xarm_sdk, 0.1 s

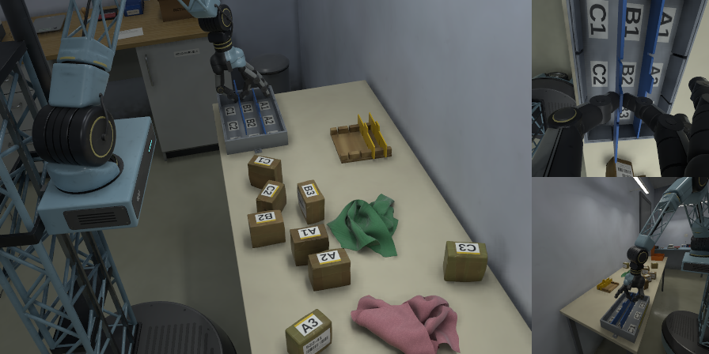R 388 601 123, 14 -1 -99, 98 13 13, 0, tips 0 -11 175, 30 99 175, 0 9 177, -30 94 176. Camera 502 -1017 1019, -3 79 -61, 100 -4 -9
arm.set_servo_cartesian([388.3, 600.8, 123.1, 172.3, 1.6, 97.1])
arm.set_gripper_position(0)
arm.move_thumb(0.0, -11.4, 174.8)
arm.move_index(30.3, 99.5, 174.7)
arm.move_middle(0.0, 8.9, 177.2)
arm.move_ring(-30.3, 94.2, 176.3)

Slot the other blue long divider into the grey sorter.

arm.set_servo_cartesian([387.3, 602.8, 118.8, 172.3, 1.5, 97.1])
arm.move_thumb(0.0, 12.7, 161.4)
arm.move_index(30.3, 99.1, 174.9)
arm.move_middle(0.0, -28.3, 153.6)
arm.move_ring(-30.3, 94.0, 176.3)
